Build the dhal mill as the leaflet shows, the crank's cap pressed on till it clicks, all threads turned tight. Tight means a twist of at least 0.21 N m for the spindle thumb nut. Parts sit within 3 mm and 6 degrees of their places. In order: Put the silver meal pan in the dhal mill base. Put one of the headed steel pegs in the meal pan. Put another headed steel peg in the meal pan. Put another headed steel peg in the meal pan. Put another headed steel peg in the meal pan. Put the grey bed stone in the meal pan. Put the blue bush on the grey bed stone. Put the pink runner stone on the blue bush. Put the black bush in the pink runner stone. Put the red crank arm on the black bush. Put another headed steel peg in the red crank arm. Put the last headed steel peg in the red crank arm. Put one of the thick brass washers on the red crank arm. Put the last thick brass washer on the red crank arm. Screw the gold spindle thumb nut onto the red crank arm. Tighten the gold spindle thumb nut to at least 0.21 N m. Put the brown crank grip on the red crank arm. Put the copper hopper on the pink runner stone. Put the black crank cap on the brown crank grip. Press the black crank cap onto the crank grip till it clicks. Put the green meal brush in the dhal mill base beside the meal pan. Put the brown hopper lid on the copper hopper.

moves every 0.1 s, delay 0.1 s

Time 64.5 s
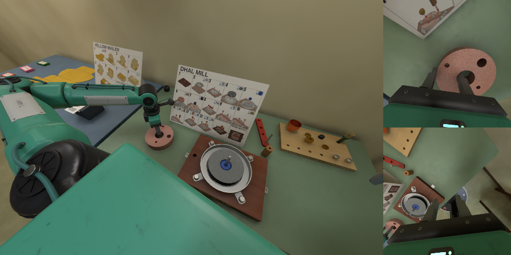C550 R591566266500600501545501411045e652536199 L457633357500600499528499404050e370560330

L520467482499488499500
L529464476499483499500e517487520
L533465473499482499500e522482525
L534467472499482500500e527478529
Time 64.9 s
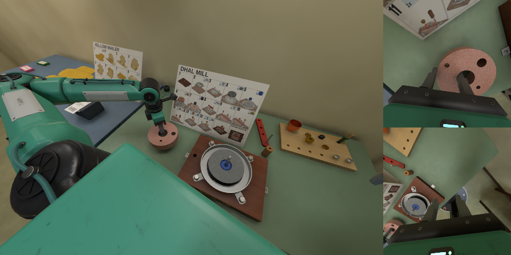C550 R591566266500600501545501411045e652536199 L464623351500600500542500409050e373558334

L534470471498482499500e531478529
L534471471498482499500e535477529
L534473471499482499500e536474528
L533475472499482499500e539472525
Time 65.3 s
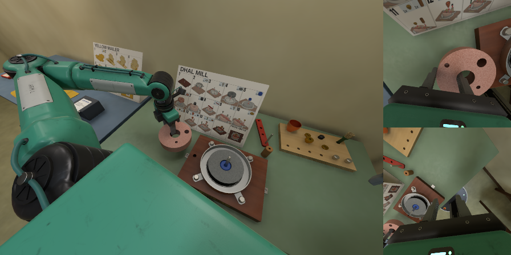C550 R591566266500600501545501411045e652536199 L477612340499600500564501423050e385549346

L534475472499482498500e542471522
L535475471498482498500e544472521
L534475471498482498500e546471517
L534477471499482498500e548471514
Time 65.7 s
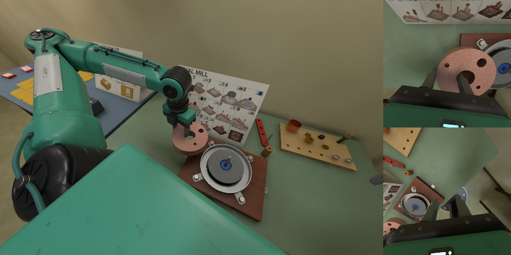C550 R591566266500600501545501411045e652536199 L492603328498600500584501446050e408534358

L535478471499481498500e549472511
L535482471499481498500e551472507
L534487471499481498500e552475504
L534491471499482498500e552479502
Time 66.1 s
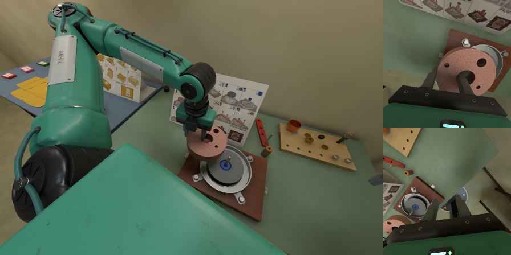C550 R591566266500600501545501411045e652536199 L503597318498600500595502468050e424524361

L534494471499482498500e552482500
L532495474499483498500e547484497
L526495478499486497500e537488495
L517495485499491497500e522493496
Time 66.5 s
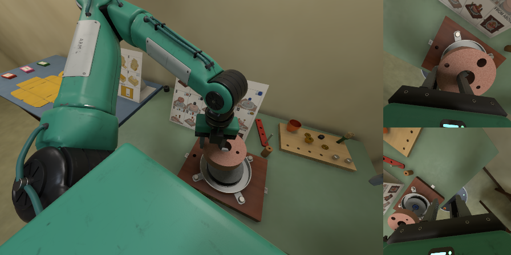C550 R591566266500600501545501411045e651536199 L517596306496600500600504496050e450515361

L508496493e509498498
hold
hold
L499495500
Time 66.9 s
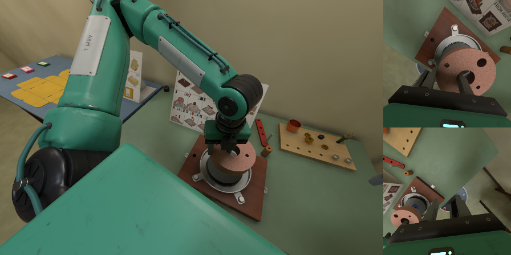C550 R591566266500600501545501411045e651536199 L521596303497600499600503501050e454514360

L499499500500499496500
L498506501500499495500
L498514501
L499517500500500497500
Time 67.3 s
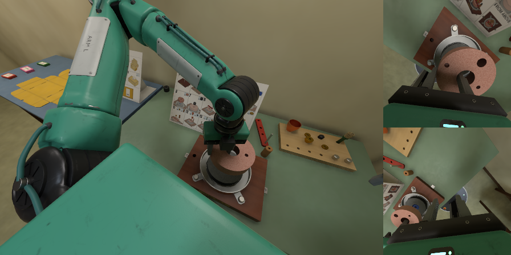C550 R591566266499600501545501411045e651536200 L520599304500600499600500502050e453516362

L500518499
L500518499e508509503
L500518499e508509502
L500517499e507511502
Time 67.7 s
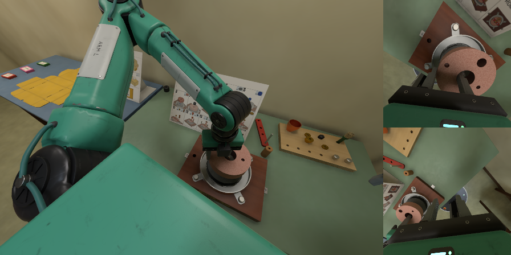C550 R591567266499600501545501411045e651536199 L520607304500600499600500502050e456520363

L499514499e504512502
L499509500e503508501
L499505499e501506500
L500504499e501506500
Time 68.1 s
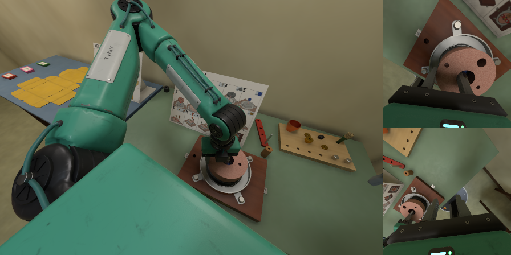C550 R591567266499600501545501411045e651537199 L520615304500600499600500502050e459524364

L500501499e500505500
L500498500e498502499
Le498501500
hold
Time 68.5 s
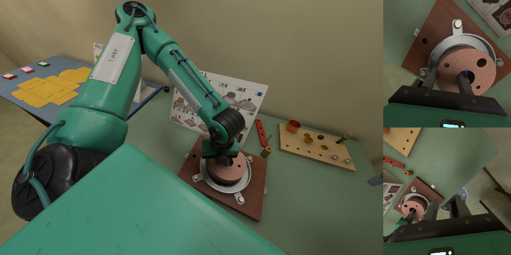C550 R591567266499600501545501411045e651537199 L521618304500600499600500502050e461526365

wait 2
L499496499
L498496498
hold
L499496499
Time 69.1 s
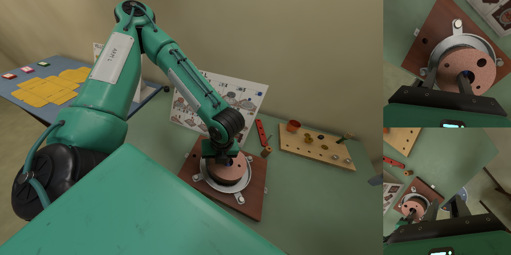C550 R591567266499600501545501411045e651537199 L520618304500600499600500502050e460526365

hold
hold
L500500499500500499510
L500500499500500499504
hold
